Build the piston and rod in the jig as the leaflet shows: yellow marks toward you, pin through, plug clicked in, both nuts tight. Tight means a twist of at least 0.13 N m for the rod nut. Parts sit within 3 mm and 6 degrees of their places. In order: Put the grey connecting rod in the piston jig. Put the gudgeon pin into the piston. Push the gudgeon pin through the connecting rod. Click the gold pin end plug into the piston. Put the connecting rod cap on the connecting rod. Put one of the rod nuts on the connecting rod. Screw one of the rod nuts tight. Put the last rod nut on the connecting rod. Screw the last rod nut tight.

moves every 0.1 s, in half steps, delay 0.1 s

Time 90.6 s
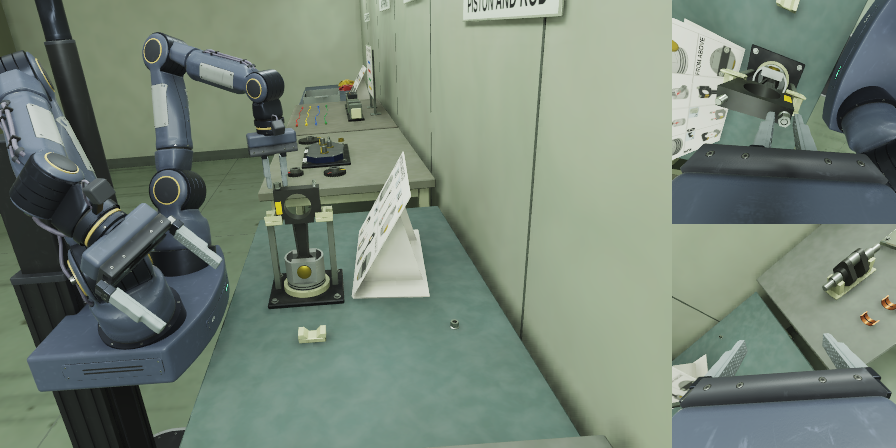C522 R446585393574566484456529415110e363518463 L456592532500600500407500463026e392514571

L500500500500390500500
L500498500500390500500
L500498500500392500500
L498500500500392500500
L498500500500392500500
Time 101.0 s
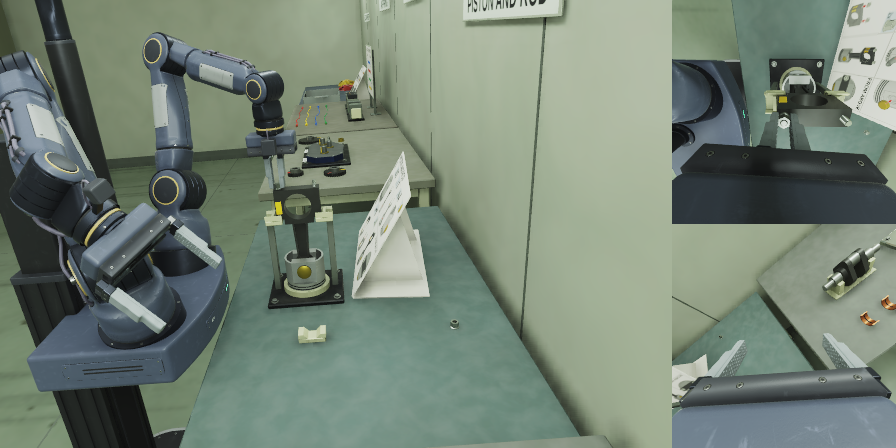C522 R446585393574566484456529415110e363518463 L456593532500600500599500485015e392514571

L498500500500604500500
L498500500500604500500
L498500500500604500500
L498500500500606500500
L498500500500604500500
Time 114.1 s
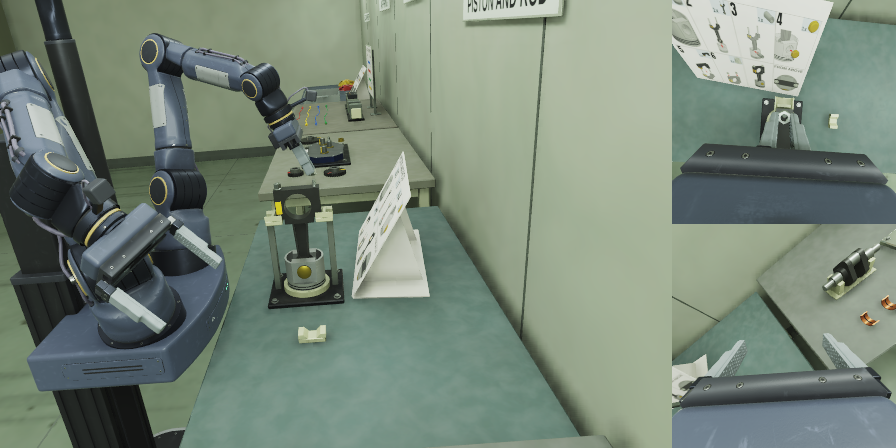C522 R446585393574566484456529415110e363518463 L477586533539592501502500400015e389514572

hold
hold
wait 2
L502500498
hold
hold
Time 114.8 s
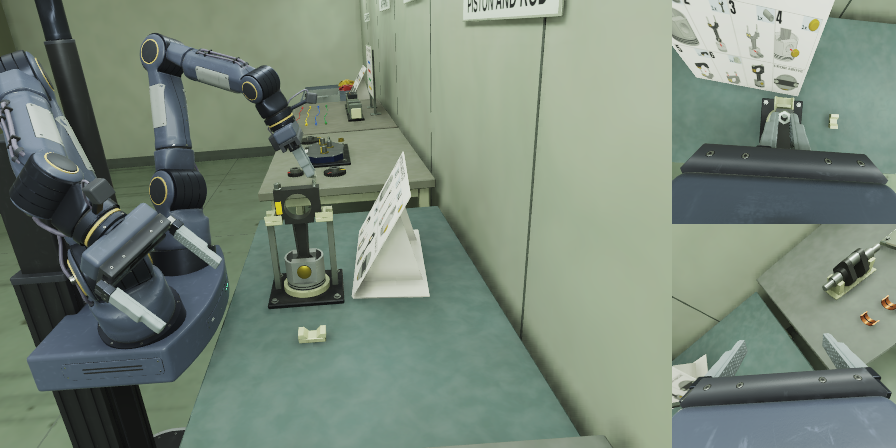C522 R446585393574566484456529415110e363518463 L478586533540592501502500400015e389514572

hold
L500504498
L500508498
L500510498
L500512500
L500514500
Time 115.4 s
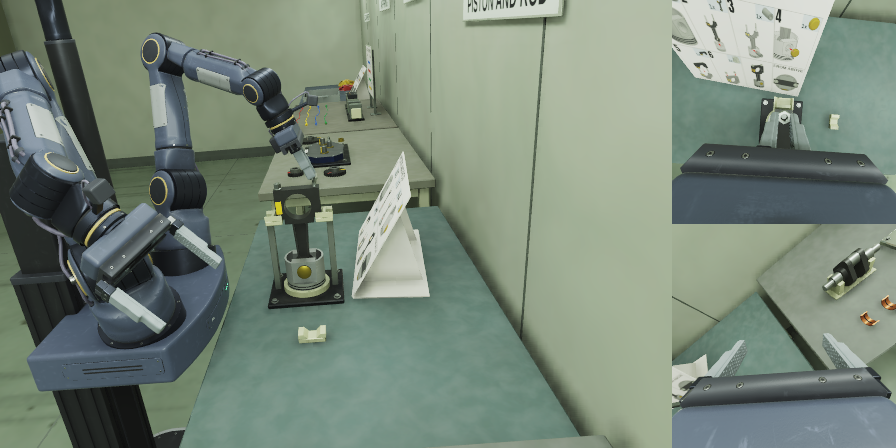C522 R446585393574566484456529415110e363518463 L478588532540592501502500400015e390514572

L500514500
L498508500
L498504500
hold
hold
L498500500500500500511
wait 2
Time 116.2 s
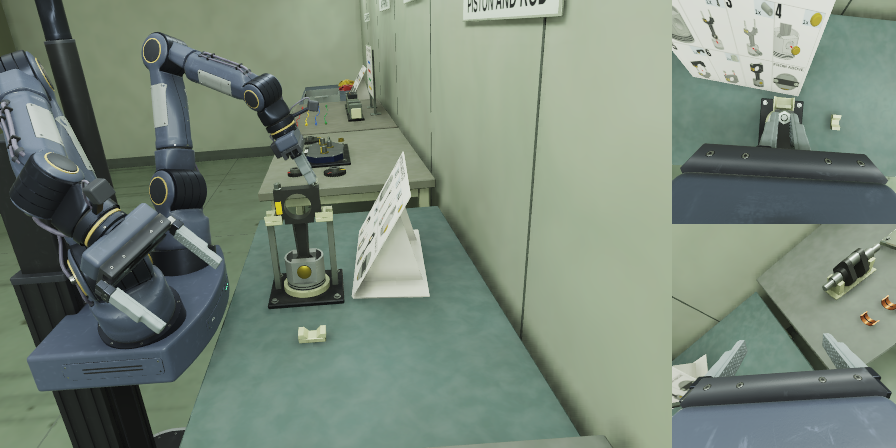C522 R446585393574566484456529415110e363518463 L478590533540592501502500400015e391514571

hold
hold
hold
L500500500501500508500
L502500500499500522500
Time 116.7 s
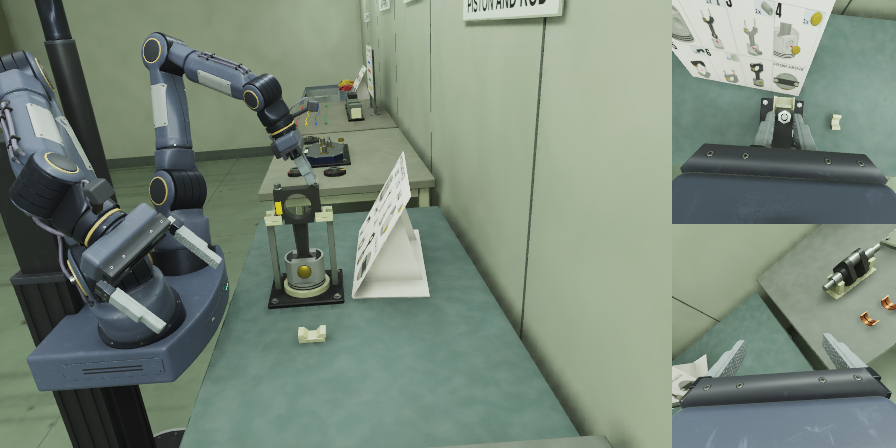C522 R446585393574566484456529415110e363518463 L478591533540592501502500400026e391514571

L504502498498500534500
L502502498500500536500
L500502500500500536500
L500500500498500536500
L502500500497480528500
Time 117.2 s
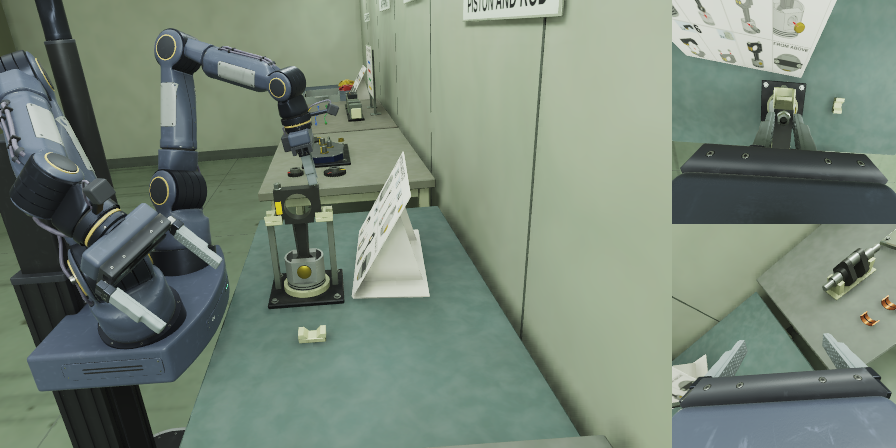C522 R446585393574566484456529415110e363518463 L478591532512599501502500400026e403512565

L500500500498442514500
L498500500500414504500
L498500500500406500500
L498500500500406498500
L498500500500406498500
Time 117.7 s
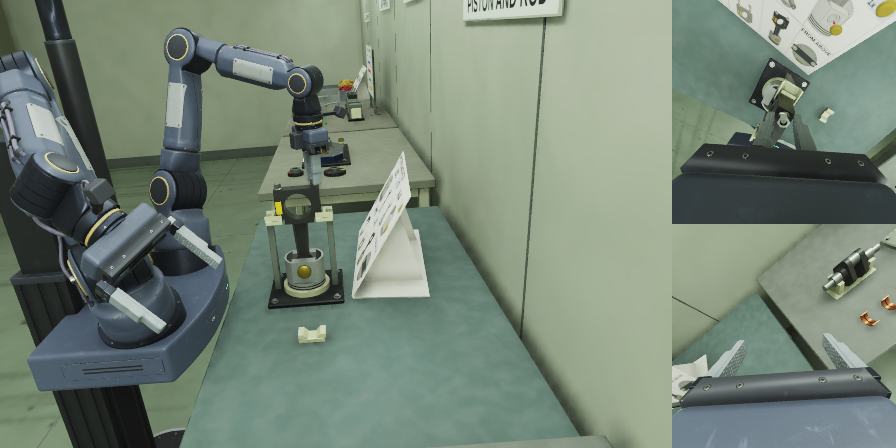C522 R446585393574566484456529415110e363518463 L479591532499600500553500415026e409512561

L498498500500406500500
L500498500500406500500
L500498500500406500500
L498500500500404500500
L498500500500406500500
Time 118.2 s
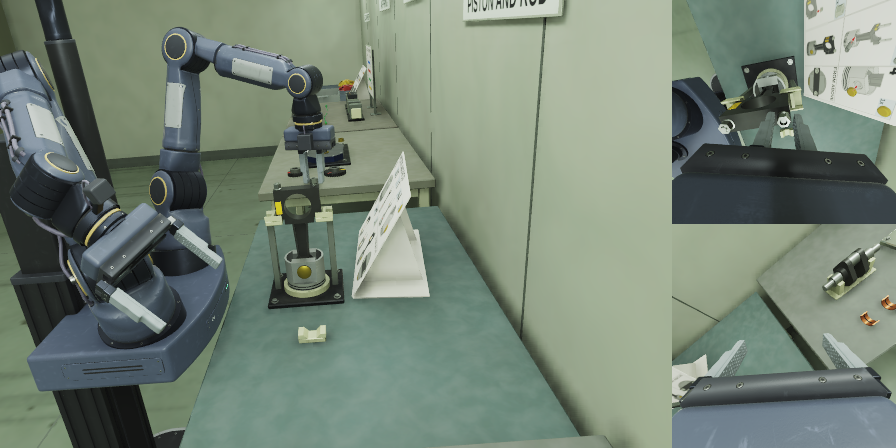C522 R446585393574566484456529415110e363518463 L479591532500600500599500486026e408512559

L500498502500408500500
L500498500500426500500
L498500500500464500500
L498500500
hold
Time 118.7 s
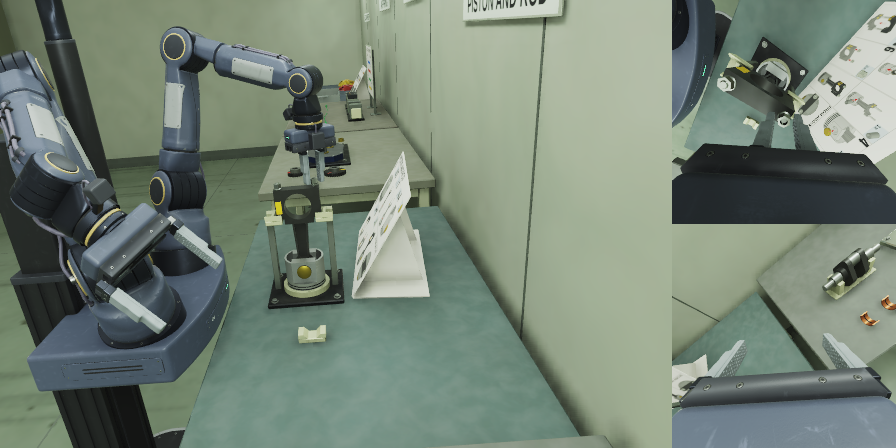C522 R446585393574566484456529415110e363518463 L479591532500600500586501552026e408512558

hold
L498498500500502500474
hold
hold
hold
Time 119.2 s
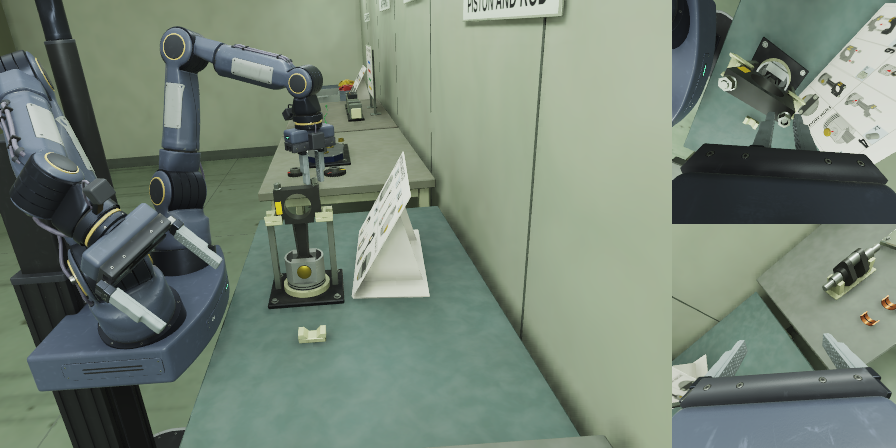C522 R446585393574566484456529415110e363518463 L478591532500600500586501551026e408512558

hold
hold
L498500500500524500500
L498500500500566500500
L498500500500596500500
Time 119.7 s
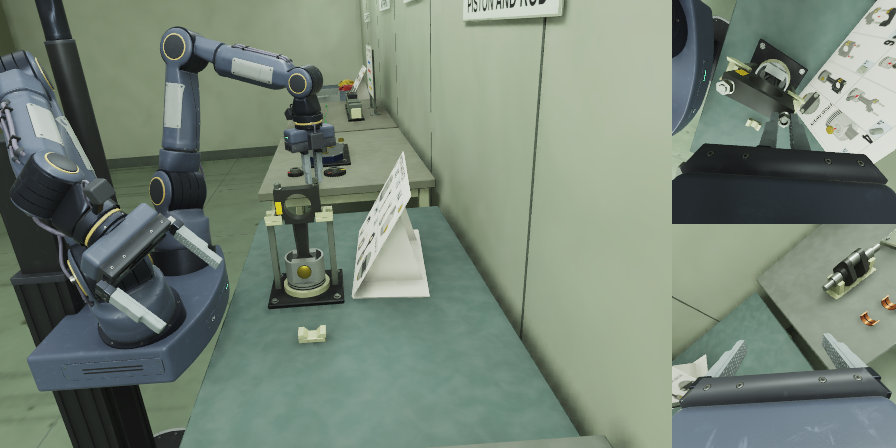C522 R446585393574566484456529415110e363518463 L479591532500600500592500539015e408512558

L498500500500606500500
L500500500500610500500
L500500500500610500500
L500500500500608500500
L500500500500610500500
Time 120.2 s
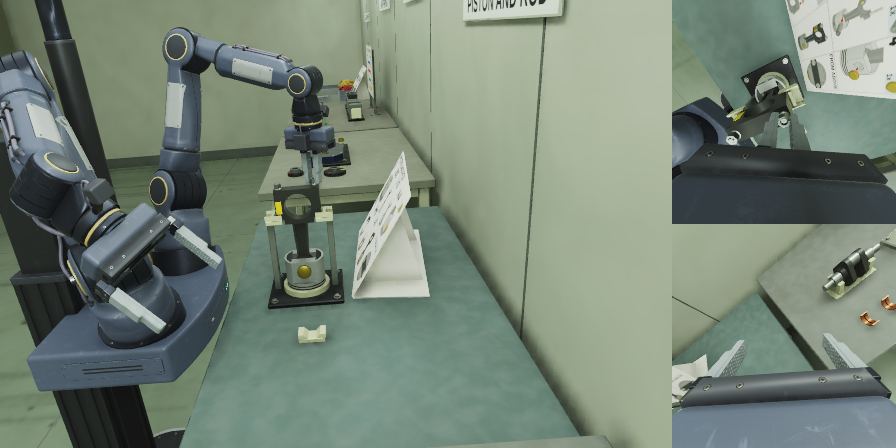C522 R446585393574566484456529415110e363518463 L478591532500600500583501444015e409512560

L500500500498606500500
L500500500498608500500
L500500500500608500500
L500500500500608500500
L500500500500610500500
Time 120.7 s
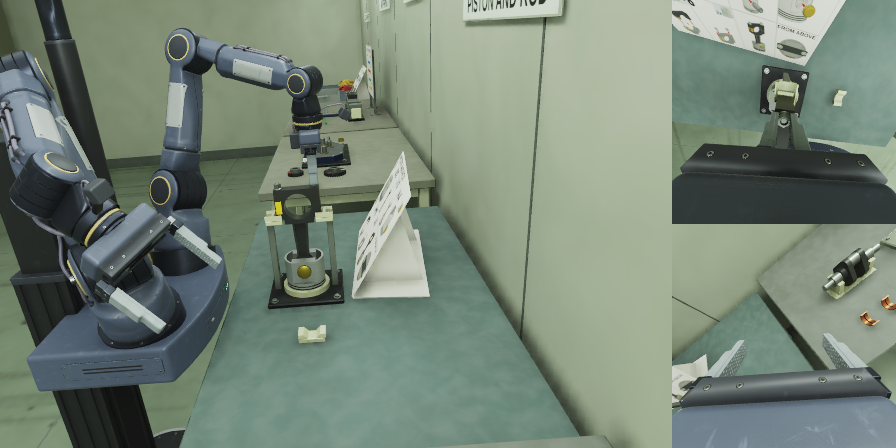C522 R446585393574566484456529415110e363518463 L478591533500600500498500400015e409513562

L500500500500608500500
L500500500500608500500
L500500500500608500500
L500500500500608500500
L500500500500608500500
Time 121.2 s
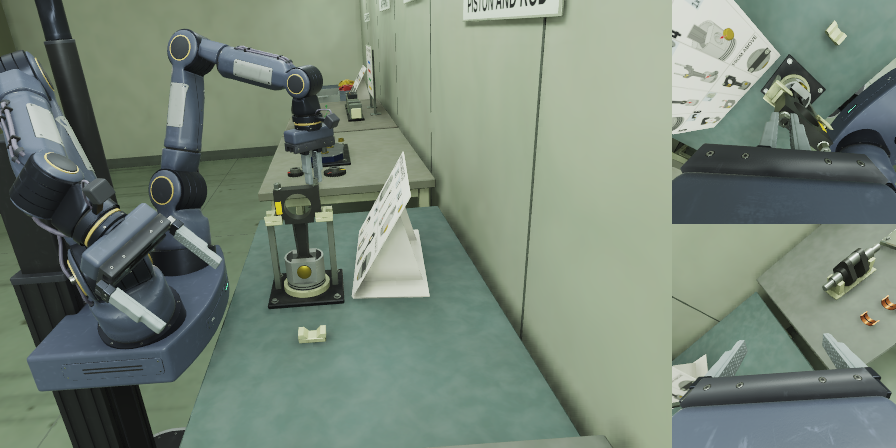C522 R446585393574566484456529415110e363518463 L478591533500600500414500449015e410513564

L500500500500608500500
L500500500500610500500
L498500500500608500500
L498500500500606500500
L498500500500610500500
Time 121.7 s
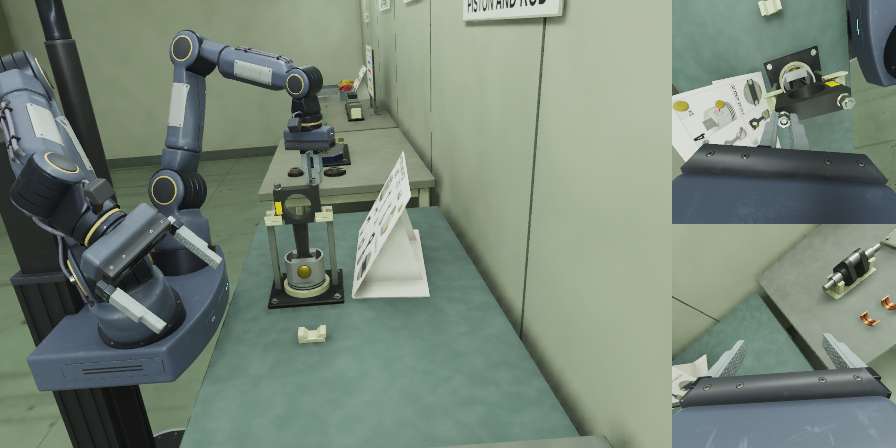C522 R446585393574566484456529415110e363518463 L479591533500600500410500544015e410514566

L498500500500610500500
L498500500500610502500
L498500500500610500500
L498500500500586500500
L498500500500542500500
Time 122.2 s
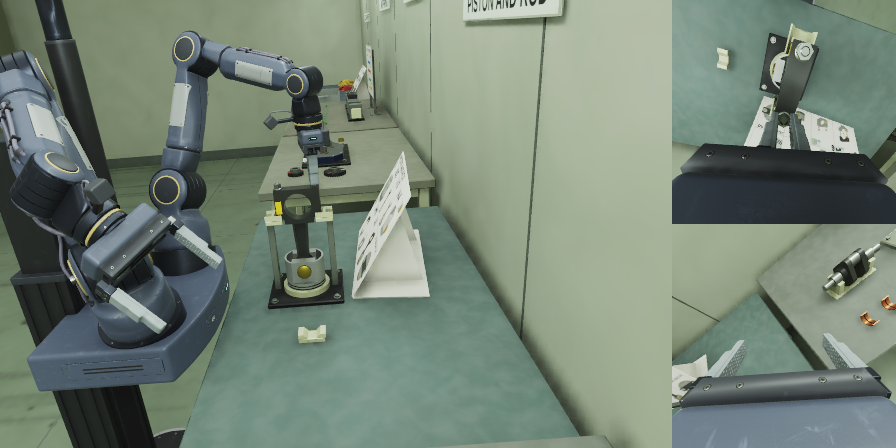C522 R446585393574566484456529415110e363518463 L479592533500600500488500599015e411515568

hold
hold
L498500500500500500511
hold
hold
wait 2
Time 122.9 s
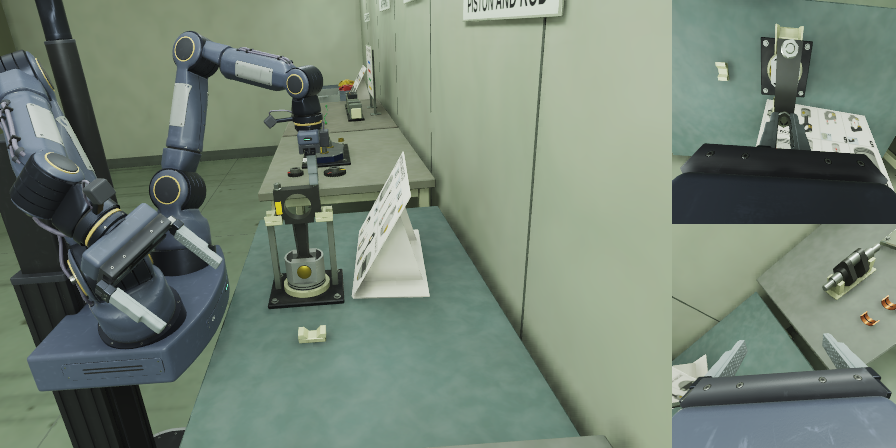C522 R446585393574566484456529415110e363518463 L479592533500600500499500600016e411515568

hold
L500498500500492500500
L500498500500454500500
L498498500500414500500
L498498500500396500500
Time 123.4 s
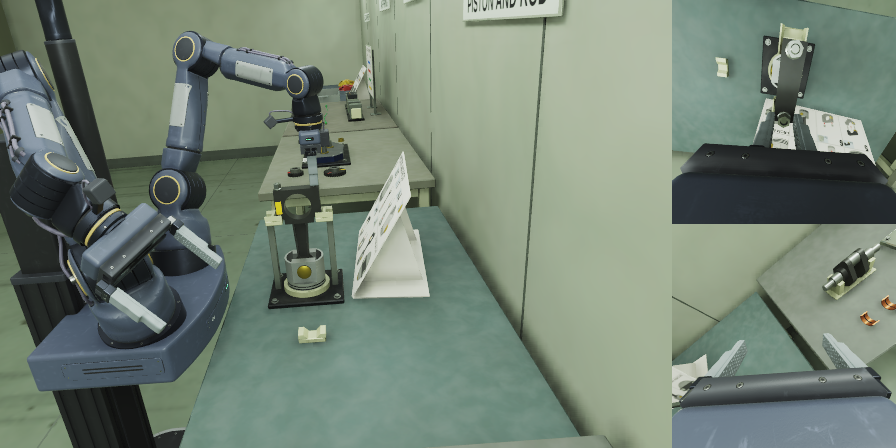C522 R446585393574566484456529415110e363518463 L479592533500600500484500599026e411515568

L498500500500392500500
L500500498500392500500
L498498500500392500500e496496485
L498498500500392500500
L498498500500394500500
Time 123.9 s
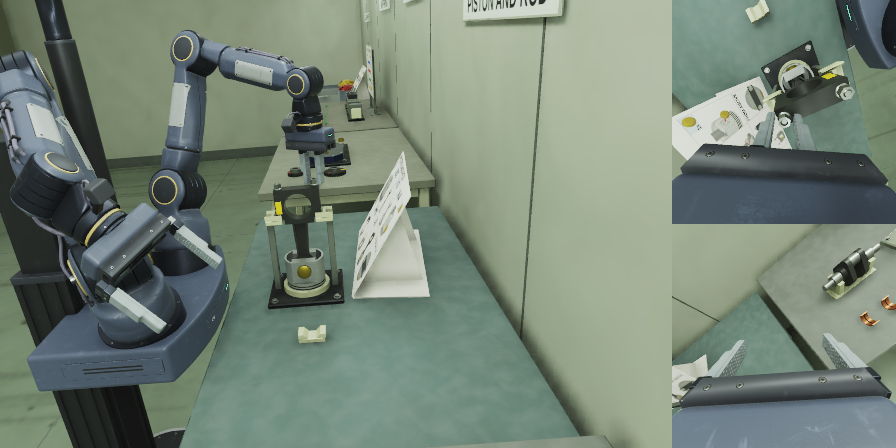C522 R446585393574566484456529415110e363518463 L479592533500600500409500541026e410514566

L500500500500390500500
L500500500500390500500
L498500500502394500500
L498498500500390500500
L498498500500392500500
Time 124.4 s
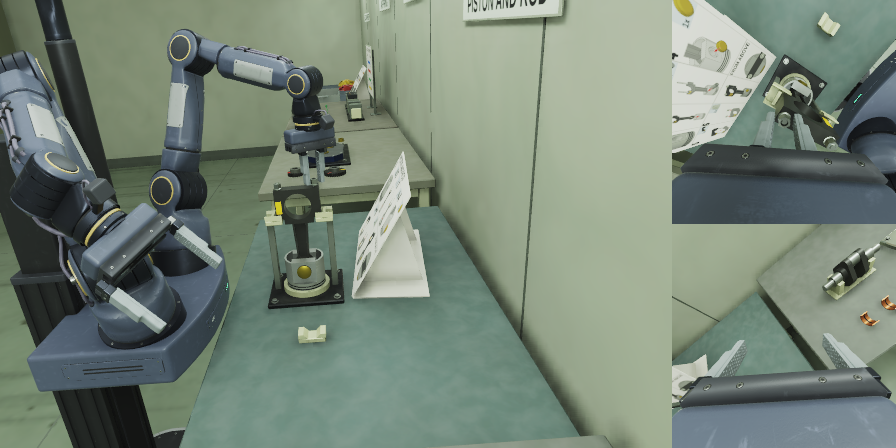C522 R446585393574566484456529415110e363518463 L479592532500600500416500445026e410513564

L498500502500394500500
L498500500500392500500
L498498500500392500500
L500498500500392500500
L500500500500390500500
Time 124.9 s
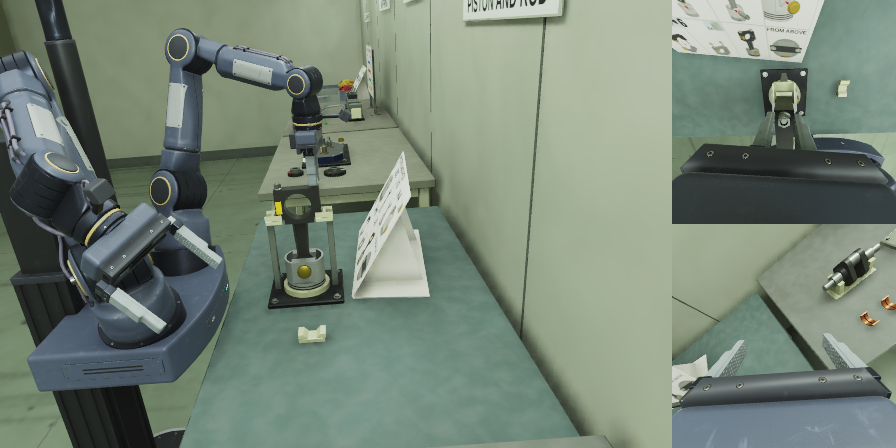C522 R446585393574566484456529415110e363518463 L478592533500600500501500400026e409513562

L498500500500392500500
L498498500500392500500
L498498500500392500500
L498500500500392500500
L500500500500390500500
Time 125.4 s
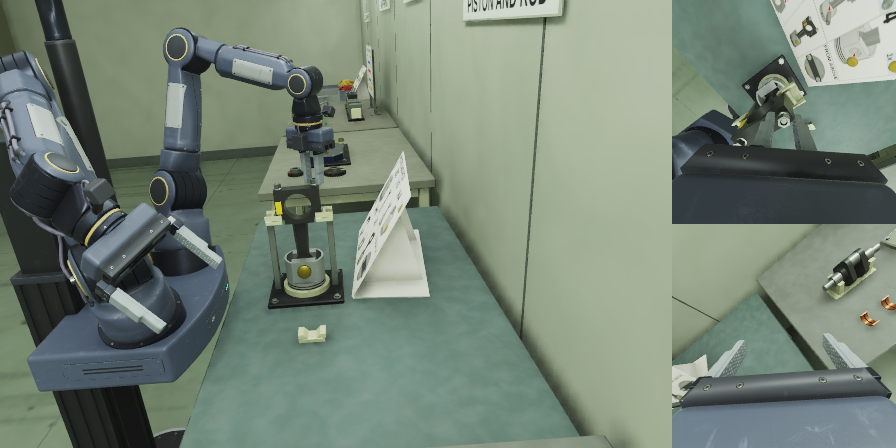C522 R446585393574566484456529415110e363518463 L479591533500600500585500447026e409512560

L500498500500392498500
L500498500500390498500
L498500500500398500500
L498500500500434500500
hold
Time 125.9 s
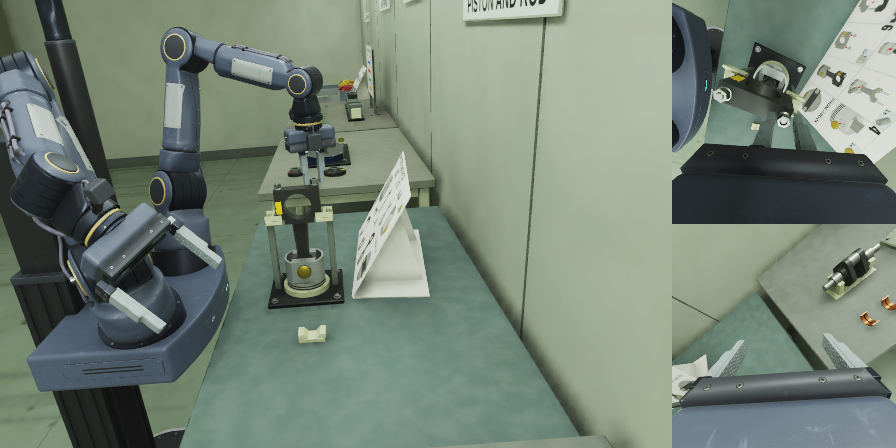C522 R446585393574566484456529415110e363518463 L479592533500600500591500542026e408512558

hold
hold
L498498500500500500474
hold
hold
hold
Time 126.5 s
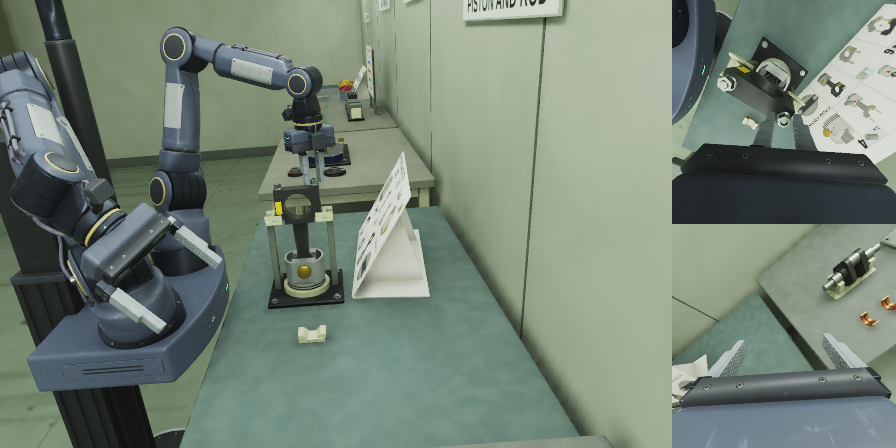C522 R446585393574566484456529415110e363518463 L478592533500600500586500552021e408512558

hold
hold
L500500500500524500500
L500500500500568500500
L500500500500598500500
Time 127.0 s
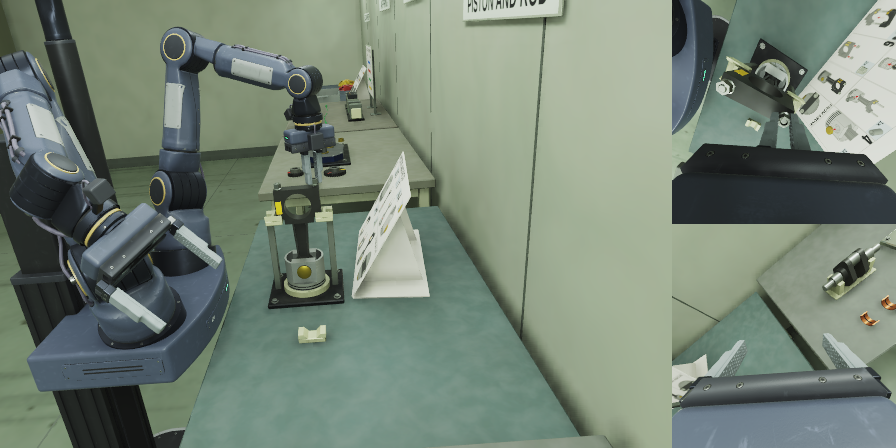C522 R446585393574566484456529415110e363518463 L478592533500600500592500539015e408512558

L500500500500606500500
L498500500500610500500
L498500500500608500500
L498500500500608500500
L498500500500608500500
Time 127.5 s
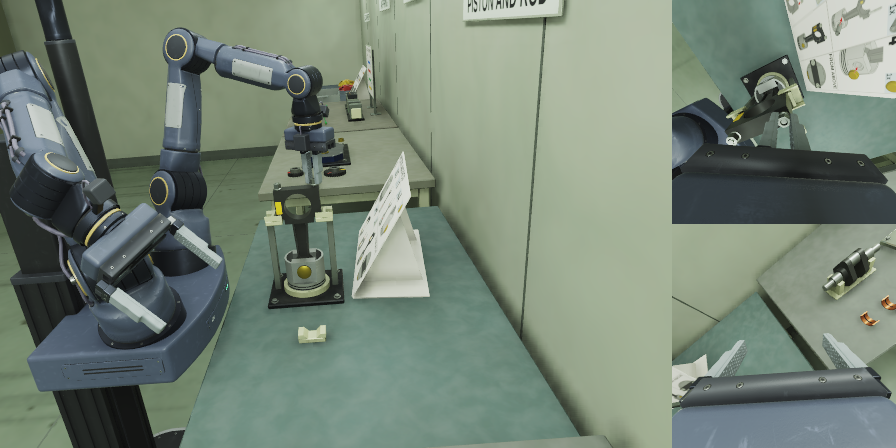C522 R446585393574566484456529415110e363518463 L479592533500600500584500445015e408512560

L500500500500610500500
L500500500500610500500
L498500500500608500500
L498500500500608500500
L498500500500608500500
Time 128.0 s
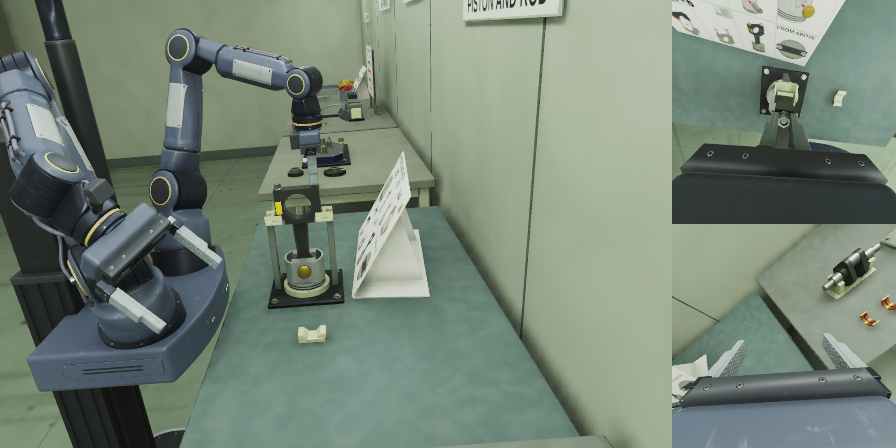C522 R446585393574566484456529415110e363518463 L479592533500600500499500400015e409513562

L498500500500610500500
L498500500500608500500
L500500500500610500500
L500500500500608500500
L500500500500610500500
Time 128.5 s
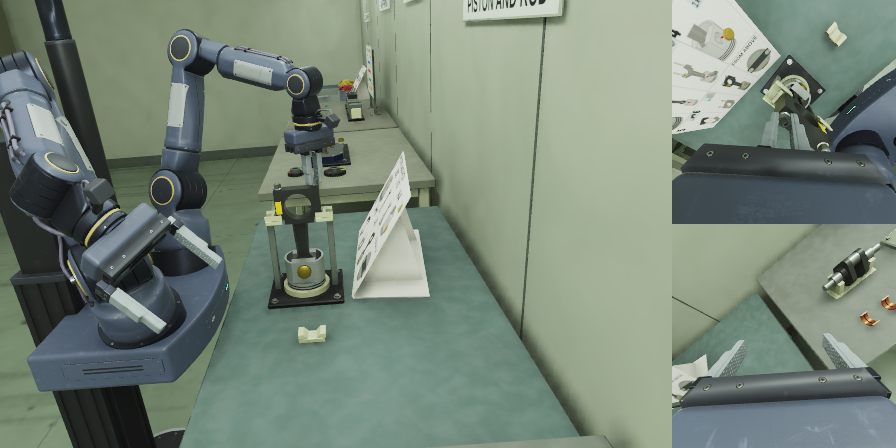C522 R446585393574566484456529415110e363518463 L479592533500600500415500448015e410514564

L500500500500610500500
L498500500500608500500
L498500500500610500500
L500500500500610500500
L500500500500610500500
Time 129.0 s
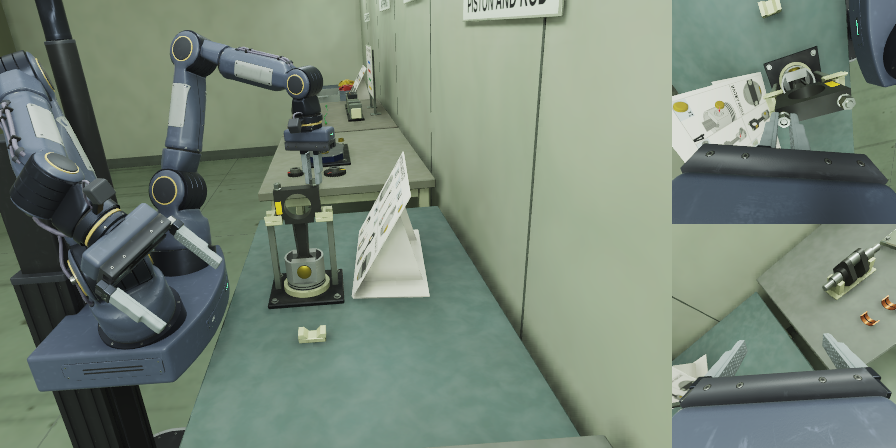C522 R446585393574566484456529415110e363518463 L478592533500600500410500544015e410514566

L500500500500608500500
L500500500500608500500e500500500
L500500500500608500500
L500500500500586500500
L500500500500540500500
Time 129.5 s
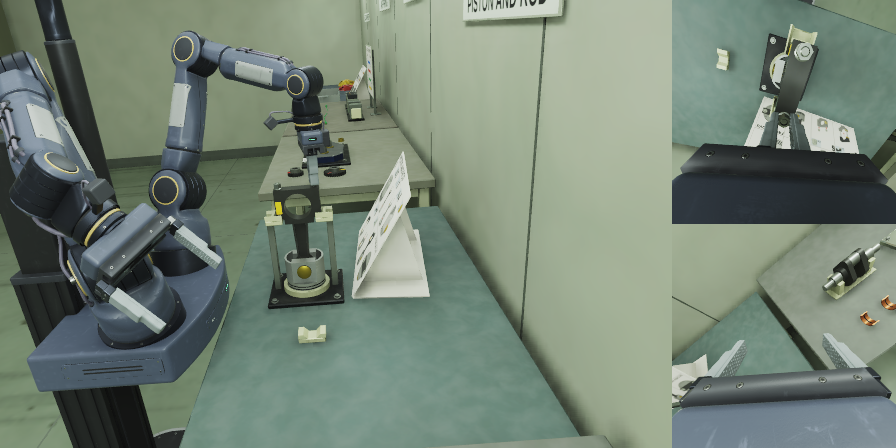C522 R446585393574566484456529415110e363518463 L478592533500600500488500599015e411515567

hold
L500500500500502500500
hold
hold
L500500500500500500511
hold
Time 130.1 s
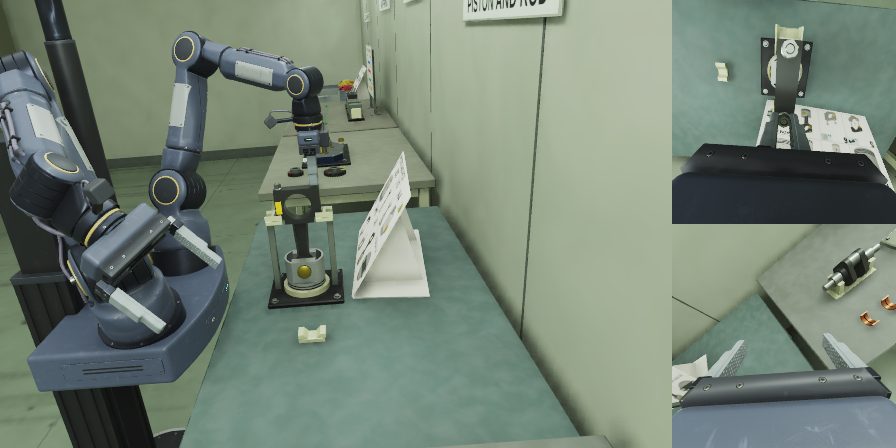C522 R446585393574566484456529415110e363518463 L478592533500600500499500600015e411515567

hold
hold
L498498500500476500500
L498498500500432500500
L498498500500402500500
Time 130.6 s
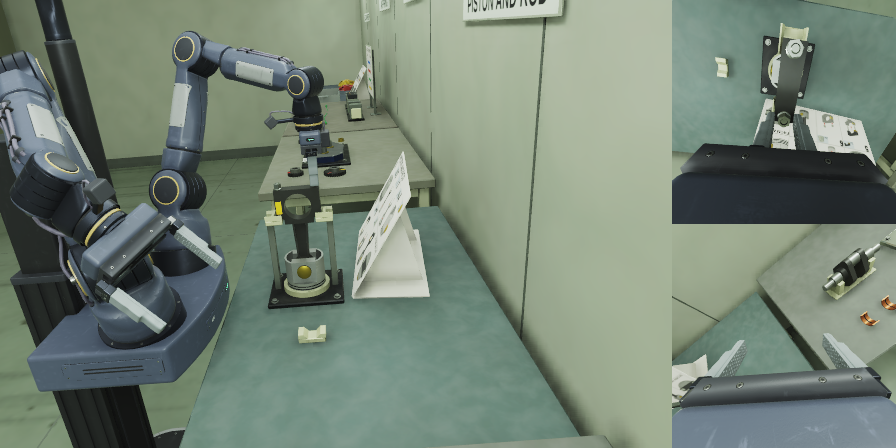C522 R446585393574566484456529415110e363518463 L479592533500600500486500599026e411515567

L498500500500390500500
L498500500500390500500
L498500500502392500500
L498498500502390500500
L498498500500394500500
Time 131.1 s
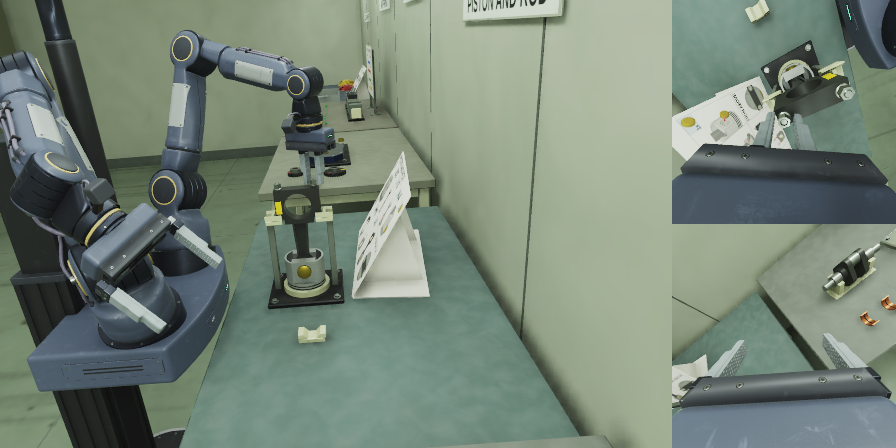C522 R446585393574566484456529415110e363518463 L479592533500600500409500541026e410514566

L498498500500392500500
L498500500500392500500
L500500500500390500500
L500498500500392500500
L498498500500392500500
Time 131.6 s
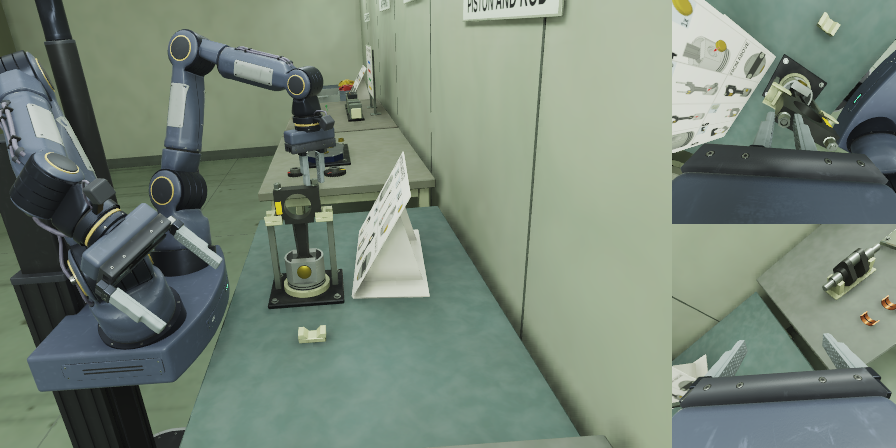C522 R446585393574566484456529415110e363518463 L479592533500600500416500445026e410514564

L498500500500392500500
L498500500500394500500
L498500500500392500500
L498498500500392500500
L498498500500392500500
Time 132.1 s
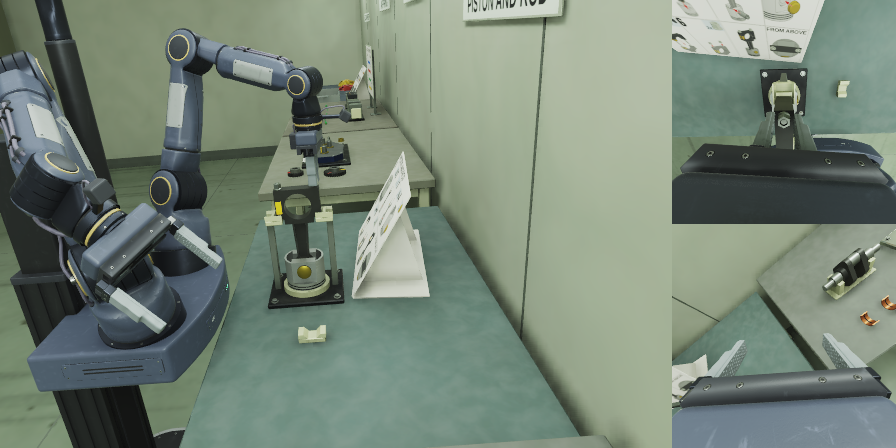C522 R446585393574566484456529415110e363518463 L478592533500600500502500400026e409513563

L500500500500394500500
L500500500500392500500
L500498500500390500500
L498498500500390500500
L498500500500392500500
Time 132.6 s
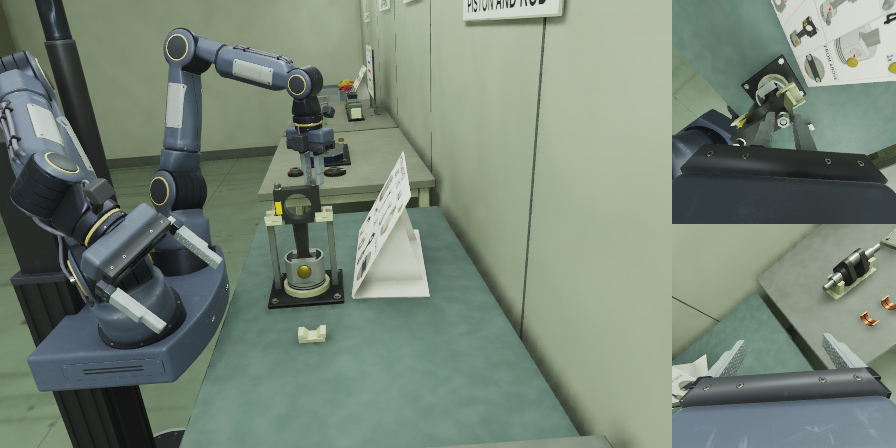C522 R446585393574566484456529415110e363518463 L479592533500600500585500448026e409512561

L498500500500392500500
L498500500500394500500
L498498500500390500500
L500498500500414500500e496496485
L500498500500456500500
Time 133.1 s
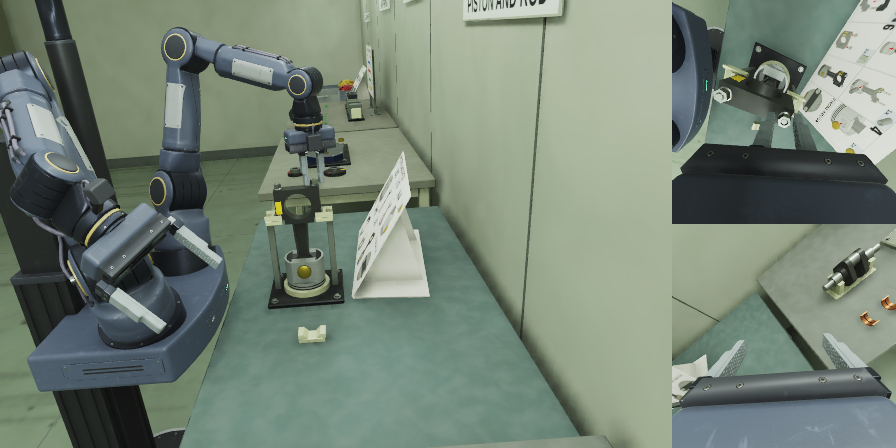C522 R446585393574566484456529415110e363518463 L478592533500600500590501543026e408512559

hold
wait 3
L498500502
hold
hold
hold
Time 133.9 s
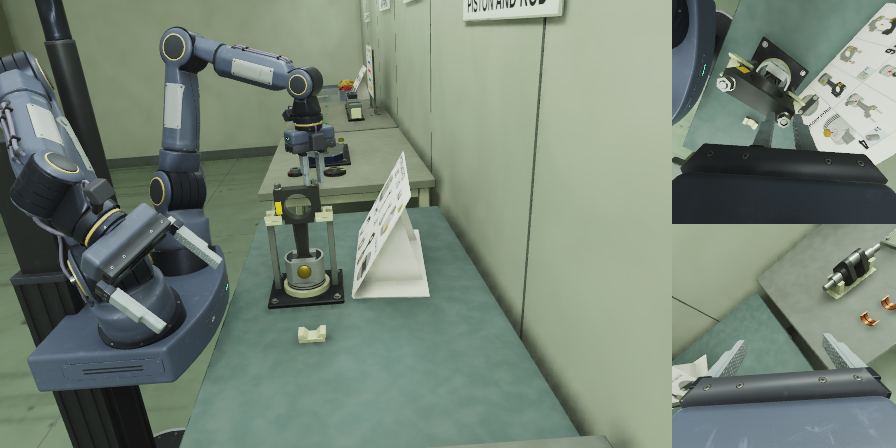C522 R446585393574566484456529415110e363518463 L478592533500600500586501552026e408512557

L498498500500500500474
hold
hold
L498500500
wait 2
L498500500500524500500
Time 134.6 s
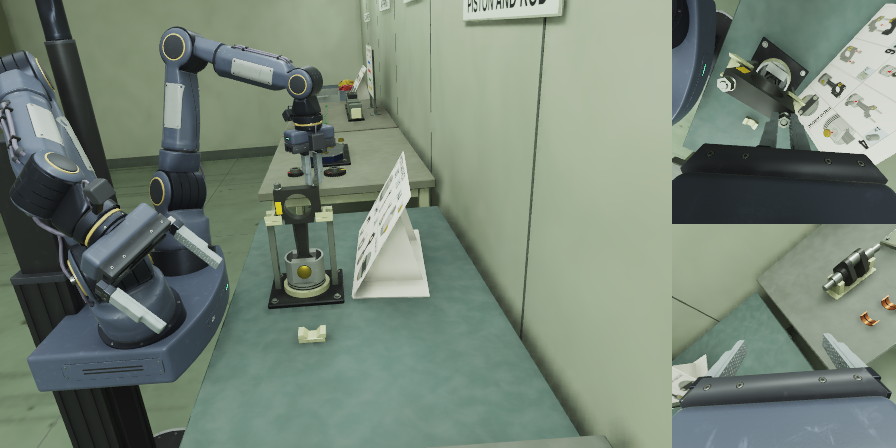C522 R446585393574566484456529415110e363518463 L478592533500600500586501552015e408512557

L498500500500568500500
L498500500500598500500
L498500500500606500500
L498500500500608500500
L498500500500610500500
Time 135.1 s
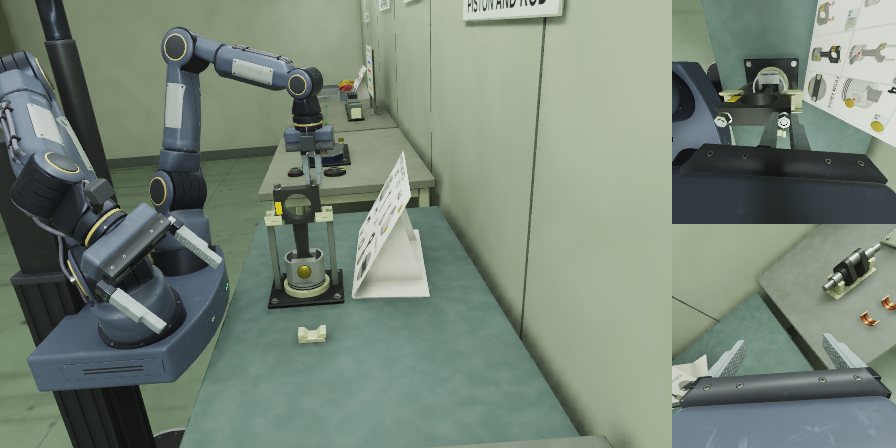C522 R446585393574566484456529415110e363518463 L479592533500600500598500483015e408512559

L498500500500610500500
L498500500500610500500
L496500500500608500500
L496500500500610500500
L496500500500610500500
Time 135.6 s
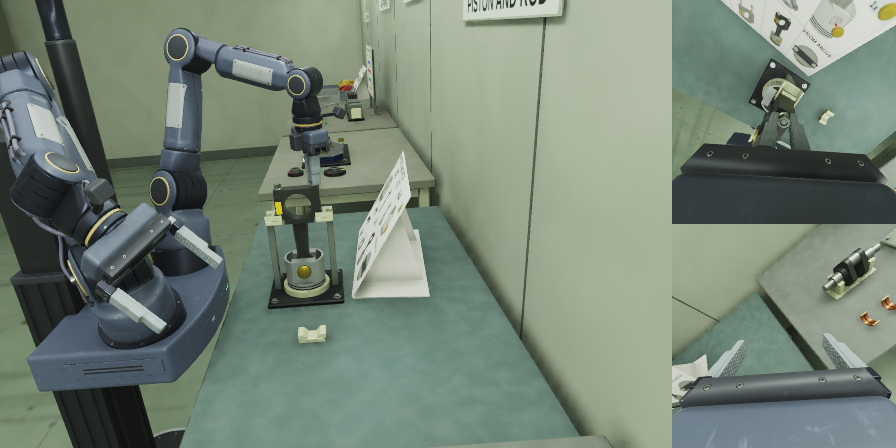C522 R446585393574566484456529415110e363518463 L479592533500600500538500407015e409513561

L496500500500610502500
L496500500500610502500
L496500500500610500500
L496500500500608500500
L496500502500610502500
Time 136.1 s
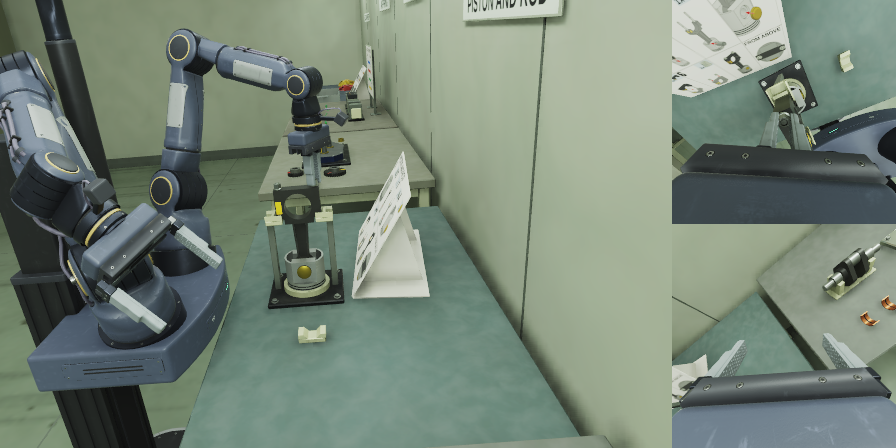C522 R446585393574566484456529415110e363518463 L479592532501600500442500418015e409513563

L496500502500610502500
L496500502500608500500
L498500502500608500500
L498500502500608502500
L498500502500610500500
